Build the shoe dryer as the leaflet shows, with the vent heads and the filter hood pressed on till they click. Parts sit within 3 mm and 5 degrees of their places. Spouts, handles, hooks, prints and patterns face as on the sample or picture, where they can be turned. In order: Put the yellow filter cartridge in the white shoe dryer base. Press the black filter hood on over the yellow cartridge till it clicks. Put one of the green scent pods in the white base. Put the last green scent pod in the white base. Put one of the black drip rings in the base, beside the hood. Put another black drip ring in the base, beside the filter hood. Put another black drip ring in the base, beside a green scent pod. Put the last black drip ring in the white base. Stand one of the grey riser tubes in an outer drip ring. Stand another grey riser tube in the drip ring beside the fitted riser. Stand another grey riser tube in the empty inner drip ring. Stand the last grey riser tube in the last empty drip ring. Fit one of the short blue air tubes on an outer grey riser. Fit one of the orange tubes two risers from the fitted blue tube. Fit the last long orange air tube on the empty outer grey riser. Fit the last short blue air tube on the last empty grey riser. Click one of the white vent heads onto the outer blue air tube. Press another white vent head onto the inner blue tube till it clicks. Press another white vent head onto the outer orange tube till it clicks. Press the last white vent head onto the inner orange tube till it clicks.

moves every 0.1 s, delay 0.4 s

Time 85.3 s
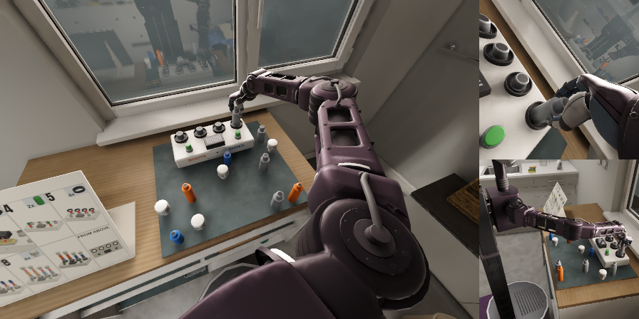C552 R495612406499600502434498575028t513516604i519557605m505556604r492536547l482535543e550553331 E463551

R500500494t501507499i500496499m500497499
R500499494t500499500i500501500m500501500
Rt500497500i499503500m501503500
R500498494t500496500i499505500m500505500
R500496494t500485499i500518499m500518500r500500501l500498502
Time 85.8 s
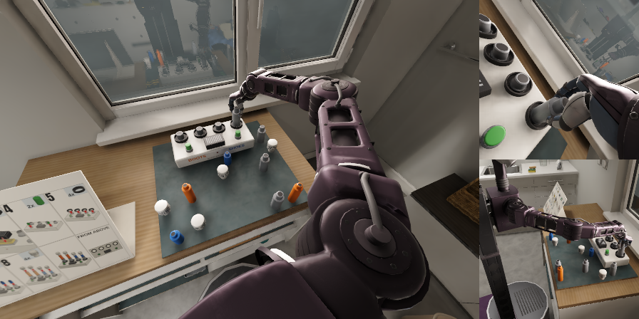C552 R495612405499600502434498575028t513516604i520557605m505556604r492536547l482535543e551553331 E463551

R500487494t500489500i500515500r500498505l500499502
R502477494t500493500i501510500m500511501r500499504l500498505
R507466492t500499500m500503500l500499502
R515462489500499500500t500501500r500498503l501498503
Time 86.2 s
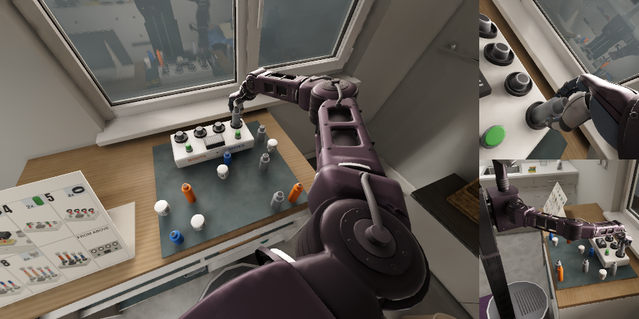C552 R495612405500600501434499575037t512512605i519562606m506561605r492536547l482535543e551552330 E463551

R528474483500498500500r500498503l501499502
R540492478499497499500
R546510476499497499500r500500501
R544521477499497500500r500501501l500500501
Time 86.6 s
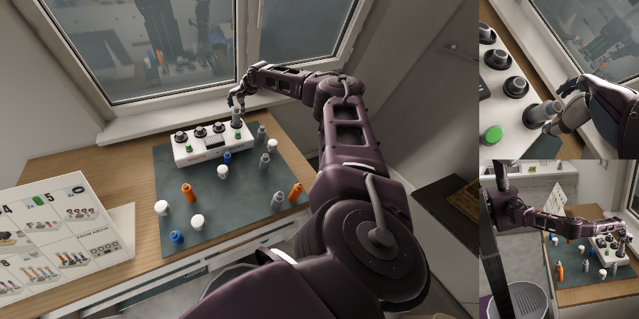C552 R497603404500600502434498575060t512502604i520575606m506575605r492535551l481533547e556548329 E463551

R538530480499497500500e512509494
R530533483l500501501
R520530488499499499500r500500501
R510524491
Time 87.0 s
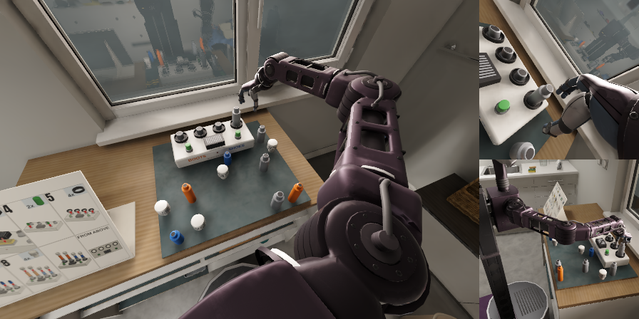C552 R512601398500600501431499573059t512503604i520575606m506575605r492533554l482532549e570550322 E463551

R503514494
hold
hold
hold
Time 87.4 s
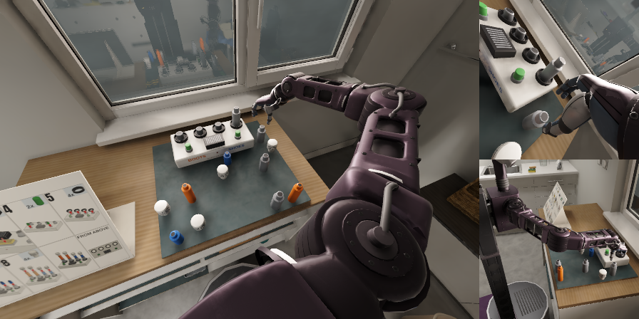C552 R522613393500600500429500571059t512503604i520575606m506575605r492533555l482533550e575552318 E463551

hold
hold
hold
R500498497
hold
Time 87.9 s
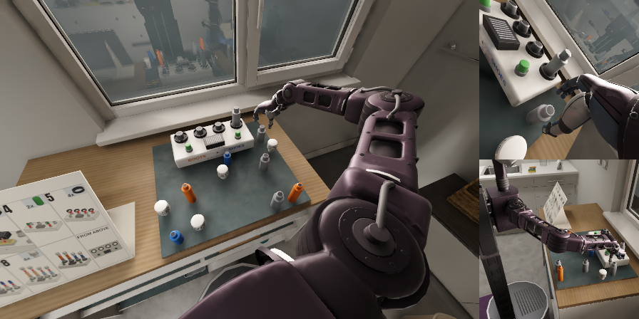C552 R523615393500600500429500571059t512503604i520575606m506575605r492533556l482533550e575552318 E463551

R499499496
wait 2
R500507496t500505500i500496500m500495500
R500515497
R499523497t500505500i500496500m500495500
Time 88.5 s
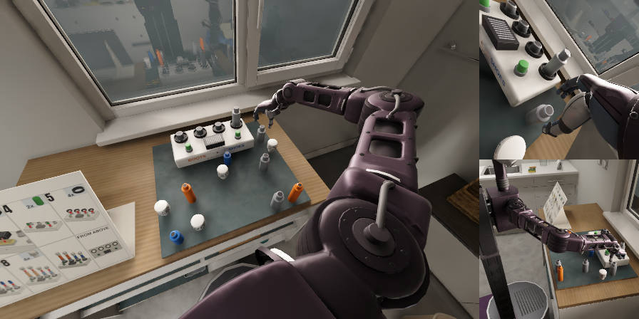C552 R523615393500600500429500571059t512503604i520575606m506575605r492533556l482533550e575552318 E463551

R499527496t500505500i500496500m500495500
R499523495t500504500i500496500m500495500
R500516496t500504500i500495500m500495500
R499507496t500504500i500495500m500495500
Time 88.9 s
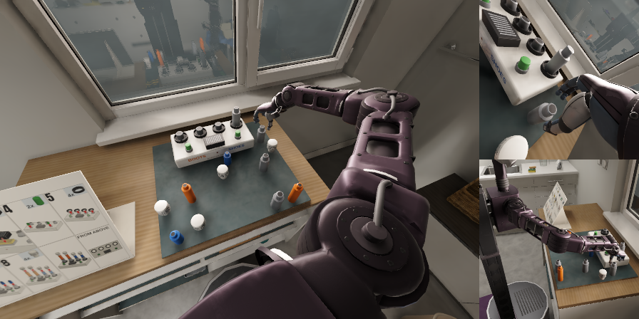C552 R523620393500600500429500571051t512508604i520571606m506570605r492533556l482533550e573554319 E463551

Rt500504500i500495500m500495500
Rt500504500i500494500m500495500
R499498495t500504500i500494500m500496500
Rt500504500i500494500m500496500
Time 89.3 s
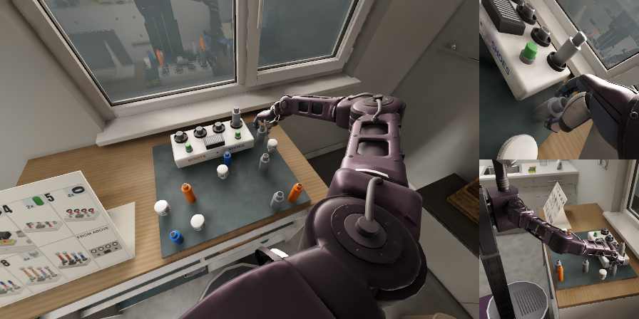C552 R523628394500600500429500571040t513512605i520566606m505564605r492533556l482533550e571556320 E463551

Rt500499500m500501500
Rt501510498i499495499m500496499r500500499
R500493495t502521495i499491497m499492497r500500498l500500498
R500483495t503529491i498488496m499488495r500500497
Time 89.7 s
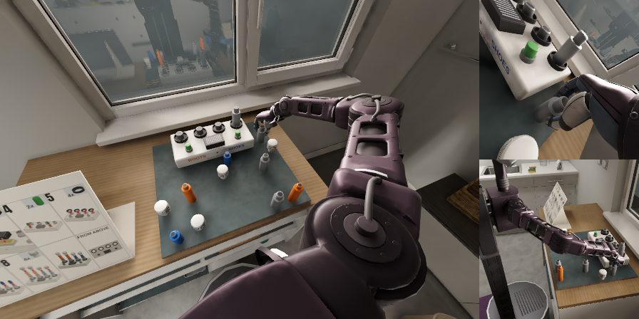C552 R523628393500600500429500571032t513515605i520560606m505560605r492533556l482533550e571556321 E463551

R498469496t502527492i498487496l501500498
R496457496i498485496m500487496r500500498l501501498
R493449496t502523494i499486497m500489497r500500498
R487446497500501500500t501519495i499489497m500492498r500500498l500500498
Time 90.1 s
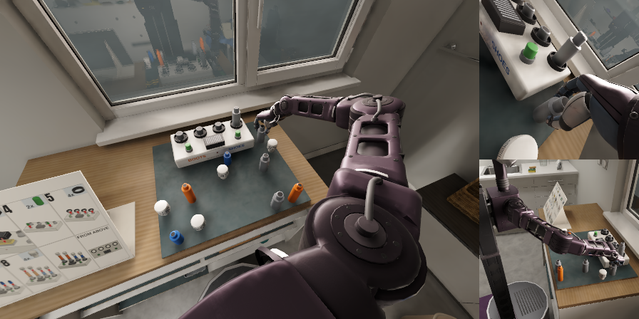C552 R523625393500600500429500571029t513518604i520559605m505558605r492533554l482533548e572555320 E463551

R479449498r500500498l500500498
R470453499500501500500r500500498
R463459499500502500500r500500498l500500498
R456466499e459484523
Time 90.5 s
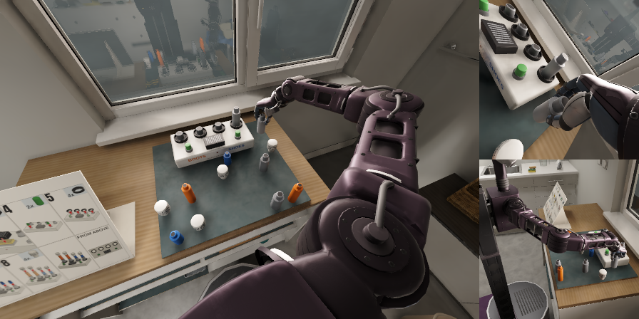C552 R521607394500600500430500571029t513517604i520559606m505558605r492533551l483534546e575551318 E463551

R451474500500502499500
R448482501500502499500r499501499l500501499
R447496500500502500500
R448508500
